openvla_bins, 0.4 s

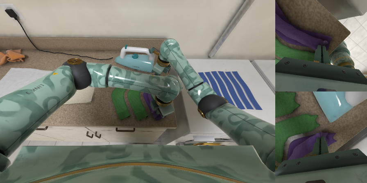R 112 -94 660, -13 45 88, 57 -70 44, 3. L 101 96 543, 0 52 85, 37 79 -49, 3. Base. Head 0 58. Camera 1459, 0 -53 -85

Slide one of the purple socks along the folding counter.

133 136 139 128 128 128 0 133 135 140 128 128 128 0 128 128 128 128 128
